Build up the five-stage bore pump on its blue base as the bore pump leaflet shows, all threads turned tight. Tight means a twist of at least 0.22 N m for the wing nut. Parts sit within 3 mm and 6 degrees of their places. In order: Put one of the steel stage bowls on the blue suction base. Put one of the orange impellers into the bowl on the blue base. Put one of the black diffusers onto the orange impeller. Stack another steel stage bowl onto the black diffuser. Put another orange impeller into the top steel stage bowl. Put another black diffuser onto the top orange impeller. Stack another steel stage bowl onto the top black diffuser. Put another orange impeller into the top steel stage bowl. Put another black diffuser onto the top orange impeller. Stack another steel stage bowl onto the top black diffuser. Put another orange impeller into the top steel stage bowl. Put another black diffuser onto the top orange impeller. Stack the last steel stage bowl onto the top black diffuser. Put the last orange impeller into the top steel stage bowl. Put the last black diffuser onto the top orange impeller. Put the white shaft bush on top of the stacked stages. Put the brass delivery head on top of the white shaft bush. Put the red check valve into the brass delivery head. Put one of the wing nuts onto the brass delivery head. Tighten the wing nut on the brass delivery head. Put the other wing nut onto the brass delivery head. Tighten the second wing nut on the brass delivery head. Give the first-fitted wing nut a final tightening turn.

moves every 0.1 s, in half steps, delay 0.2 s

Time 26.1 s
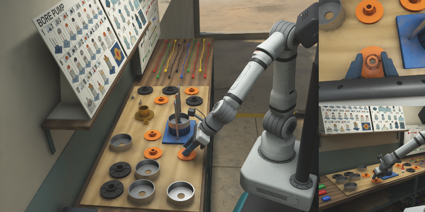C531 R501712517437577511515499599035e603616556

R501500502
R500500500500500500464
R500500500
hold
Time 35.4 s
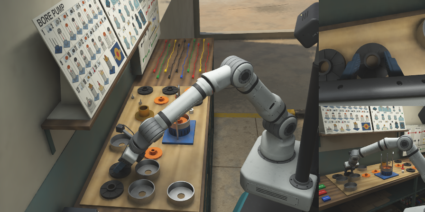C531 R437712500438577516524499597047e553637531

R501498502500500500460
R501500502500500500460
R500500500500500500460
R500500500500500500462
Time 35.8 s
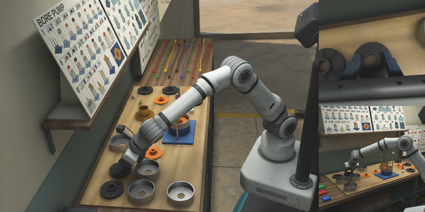C531 R437712500438577516524499597042e553637531

hold
hold
R500496500
R500480500
R504462505
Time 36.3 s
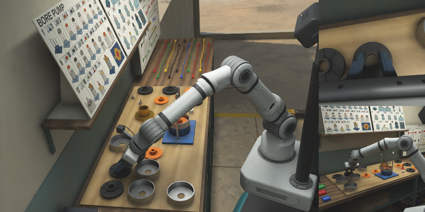C531 R437712500438577516524499597032e553637531

R517446520
R532438539
R544432554
R550432560
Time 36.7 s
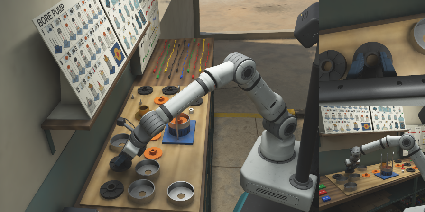C531 R439704503438577516524499597032e555635533

R552434563
R553434565
R553436565
R553436565
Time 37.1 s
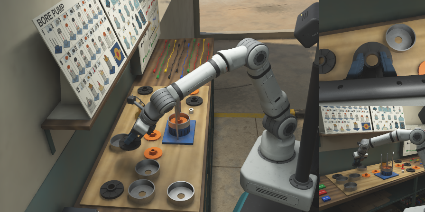C531 R450690516438577516524499597032e568626542

R553436565
R555436566
R556438565
R558440564
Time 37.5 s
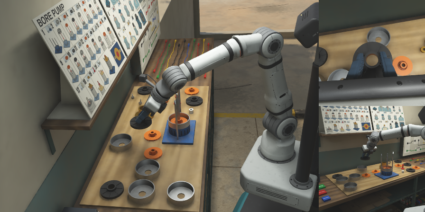C531 R461676529438577516524499597032e583620550

R562442563
R566446562
R572454560
R579464554
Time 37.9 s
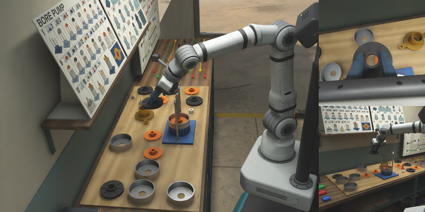C531 R474664543438577516524499597032e599617557

R580482543
R576498533
R556514521
R533520512
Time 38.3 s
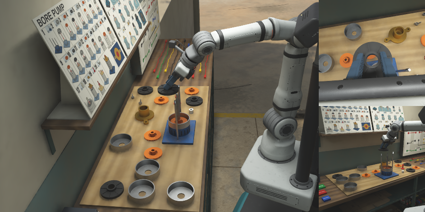C531 R491658553438577516524499597032e617617561

R511516504
hold
hold
hold
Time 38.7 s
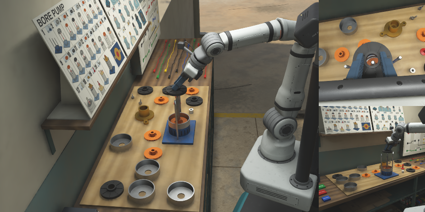C531 R497661556438577516525499597032e625618562

R502514499
R503530500
R503550500
R500564500
R500576500
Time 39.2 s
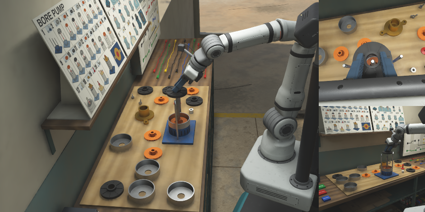C531 R497664556438577517524499597032e625618562

R500582500
R500584500
R500580500
R500566500
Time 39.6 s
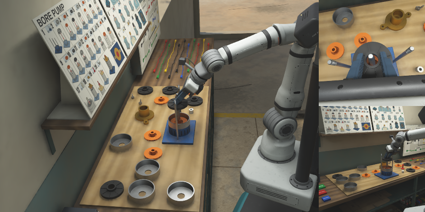C531 R497679556438577517525499597032e624618562

R502550499
R502538499
R500530500
R500524500
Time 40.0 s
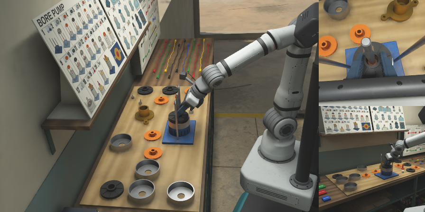C531 R497694556438577516524499597032e620617561

R500520500
R501512502
hold
R500502500
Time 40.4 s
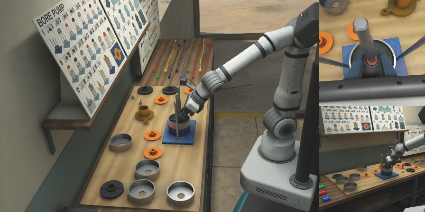C531 R497699555438577516524499597032e618617561

hold
hold
hold
R500500500500500500510
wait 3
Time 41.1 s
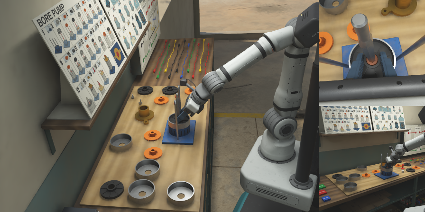C531 R497699556438577516524499597032e618617561

R502498499
R513484497
R525470492
R541460477500502500500
R547460459500504500500
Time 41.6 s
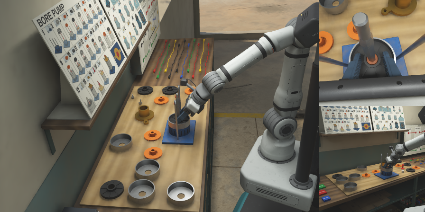C531 R498699555438577516524499597042e619617561

R536470437500510500500
R516484419499514498480
R482502412499518498500
R456510415500520500500
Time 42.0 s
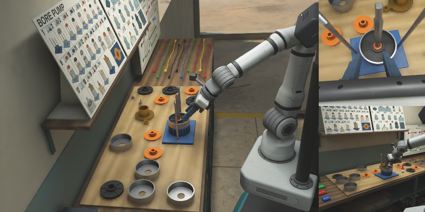C531 R507691547438576519528499596042e627618566

R438516419500522500500
R434516423500522500500
R430518428500522500500
R427520430500522500500
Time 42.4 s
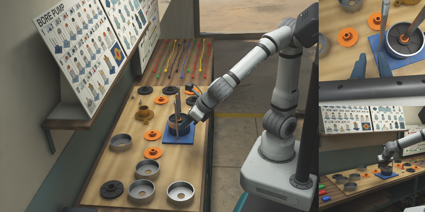C531 R499692529442576527542499591022e608616560

R426524432500522500500
R428526435500518500500
R435532443498514501500
R442536455498512501500
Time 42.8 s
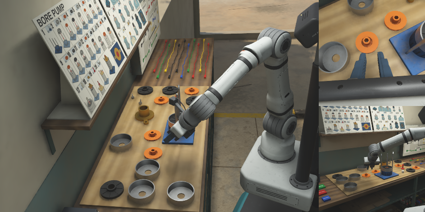C531 R484696514447576537556499583022e586620544

R460536473
R475534489
R490518500
hold
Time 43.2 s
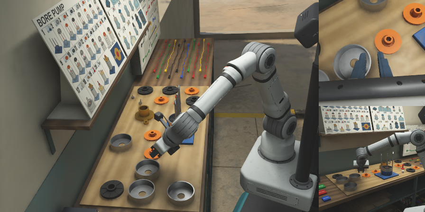C531 R472704504451577541563499577022e572627532

hold
hold
R501516502
R501530502
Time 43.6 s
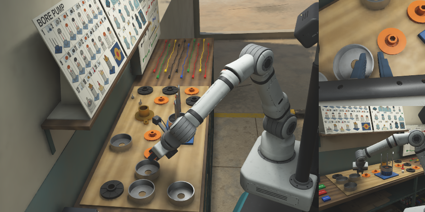C531 R471706504450576541563499578022e570627532

R500536500
R500532500
R500520500
hold
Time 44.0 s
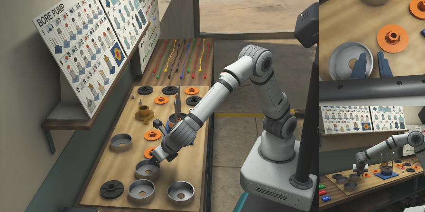C531 R471711505450576541563499578022e569628531

hold
R500498500500500500478
hold
hold
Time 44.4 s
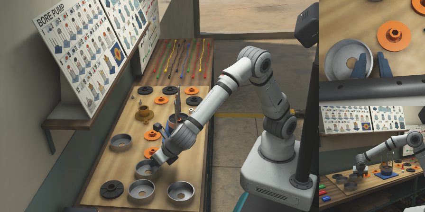C531 R471714505450576541563499578022e568629530

hold
hold
hold
R500496500
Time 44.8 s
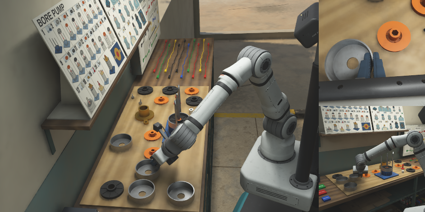C531 R471713505450576541563499578005e568629530

R501480502
R504460505
R510436518
R518420532
R524410545
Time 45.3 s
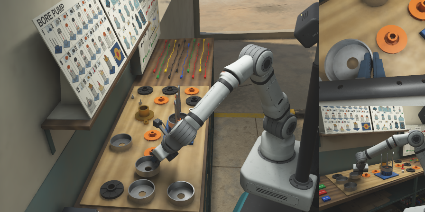C531 R471710505450577541563499578005e570628531

R529408551
R529408554
R530408555
R531410557
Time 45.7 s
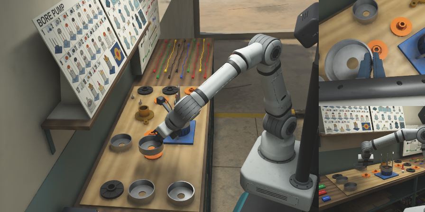C531 R476689515450577541563499578005e579622540

R534414560
R536420566
R539426572
R542436579
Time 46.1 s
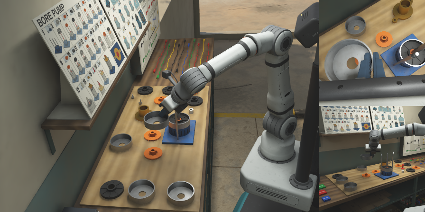C531 R483671527450577541563499578005e591618549

R547448586
R549468591
R551488593
R550502589
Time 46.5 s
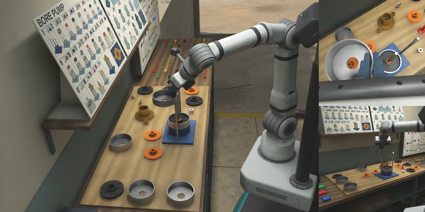C531 R492659544450577541563499578005e605616558

R544508578
R530516555
R517522533
R509516514
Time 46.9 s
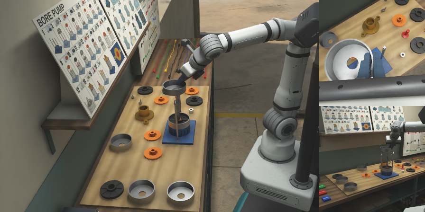C531 R502659562450577541563499578005e620617563

hold
hold
hold
R499514498
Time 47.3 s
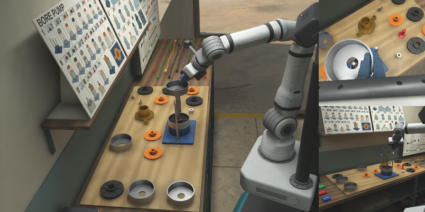C531 R504662565451577541563499578005e624618563

R499530498
R499552498
R500568500
R500580500
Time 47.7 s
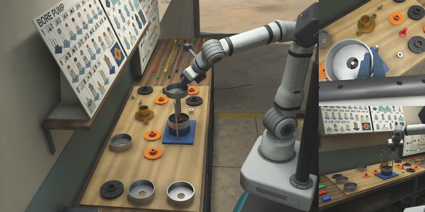C531 R504666565451577541563499578005e623618563

R500584500
R502582499
R502576499
R500560500
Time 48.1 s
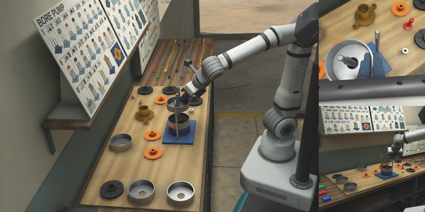C531 R504684565451577541563499578004e621617563

R500540500
R503520500
hold
hold
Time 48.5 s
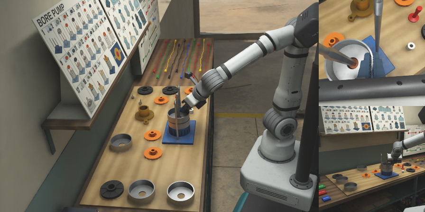C531 R504695565450577541563499578005e618617562

hold
R500502500502502499512
hold
R498502501500500500500
R498500501
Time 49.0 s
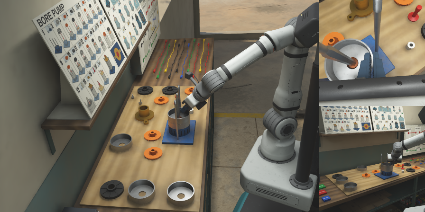C531 R504695565451577542564498577006e617617562

R502496499
R511484491
R520468486
R528452487
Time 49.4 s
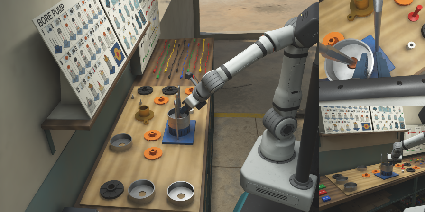C531 R504695564451577542563499577017e617617562

R531440493499504498500
R536428512499510498500
R532422533500516500519
R518434563500522500500
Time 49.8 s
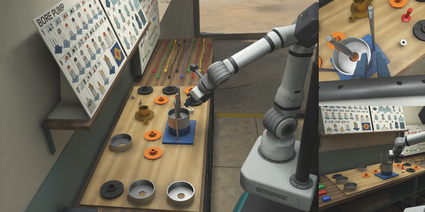C531 R510684563452577542565499576017e624618564

R500454588500526500500
R485476601502530499500
R476490603502532499500
R467502602501532502500
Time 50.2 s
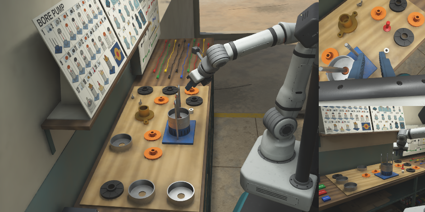C531 R513672577459577549576499565033e629619563

R463510600501534502500
R459522596501534502500
R453534588502534499500
R448544579502534499500
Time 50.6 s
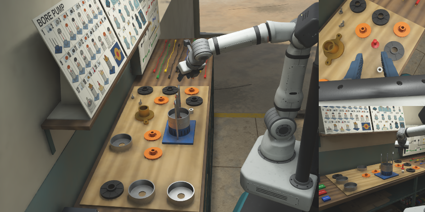C531 R507672598472577557590499545036e618617559

R444554570501532502500
R440564560501530502500
R441568551501530502500
R442572545502528499500
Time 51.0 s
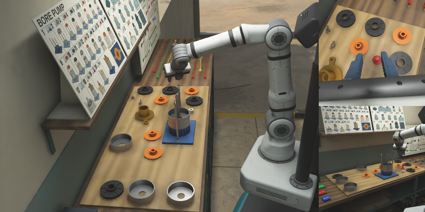C531 R496682614487577562597499522036e596617561

R446574544502524499500
R455572540501518502500
R464566535501514502500
R479554525
